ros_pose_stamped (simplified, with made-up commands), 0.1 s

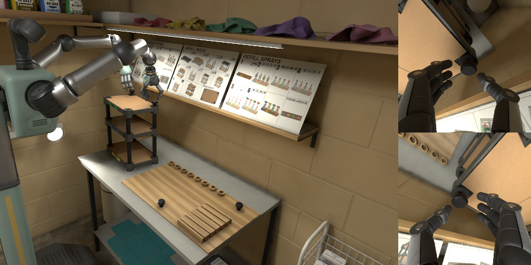R 663 -70 1217, 20 17 -96, -64 77 0, 48, tips 0 -33 145, 23 32 147, 0 33 147, -23 32 146. L 690 229 1215, 18 -19 -97, 76 66 1, 47, tips 0 33 145, 23 -32 147, 0 -32 147, -23 -32 147. Base. Camera -201 -1362 1619, 65 66 -37, 73 -68 6
right_pose: {position: {x: 0.6630, y: -0.0705, z: 1.2171}, orientation: {x: -0.337, y: 0.932, z: 0.047, w: 0.125}}
right_gripper: {position: 0.0484}
right_thumb: {thumb_x: 0.0000, thumb_y: -0.0334, thumb_z: 0.1447}
right_index: {index_x: 0.0230, index_y: 0.0317, index_z: 0.1466}
right_middle: {middle_x: 0.0000, middle_y: 0.0327, middle_z: 0.1469}
right_ring: {ring_x: -0.0230, ring_y: 0.0319, ring_z: 0.1464}
left_pose: {position: {x: 0.6900, y: 0.2289, z: 1.2153}, orientation: {x: 0.412, y: 0.901, z: -0.048, w: 0.123}}
left_gripper: {position: 0.0474}
left_thumb: {thumb_x: 0.0000, thumb_y: 0.0333, thumb_z: 0.1447}
left_index: {index_x: 0.0230, index_y: -0.0316, index_z: 0.1465}
left_middle: {middle_x: 0.0000, middle_y: -0.0318, middle_z: 0.1470}
left_ring: {ring_x: -0.0230, ring_y: -0.0318, ring_z: 0.1469}
base: {forward: 0.0000, left: 0.0000, turn_left: 0.000}

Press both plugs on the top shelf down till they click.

right_pose: {position: {x: 0.6478, y: -0.0542, z: 1.2186}, orientation: {x: -0.338, y: 0.932, z: 0.044, w: 0.123}}
right_gripper: {position: 0.0485}
right_thumb: {thumb_x: 0.0000, thumb_y: -0.0343, thumb_z: 0.1451}
right_index: {index_x: 0.0230, index_y: 0.0318, index_z: 0.1465}
right_middle: {middle_x: 0.0000, middle_y: 0.0323, middle_z: 0.1469}
right_ring: {ring_x: -0.0230, ring_y: 0.0318, ring_z: 0.1464}
left_pose: {position: {x: 0.6730, y: 0.2156, z: 1.2167}, orientation: {x: 0.412, y: 0.902, z: -0.048, w: 0.121}}
left_gripper: {position: 0.0481}
left_thumb: {thumb_x: 0.0000, thumb_y: 0.0334, thumb_z: 0.1446}
left_index: {index_x: 0.0230, index_y: -0.0318, index_z: 0.1465}
left_middle: {middle_x: 0.0000, middle_y: -0.0324, middle_z: 0.1470}
left_ring: {ring_x: -0.0230, ring_y: -0.0320, ring_z: 0.1469}
base: {forward: 0.0000, left: -0.0001, turn_left: 0.000}
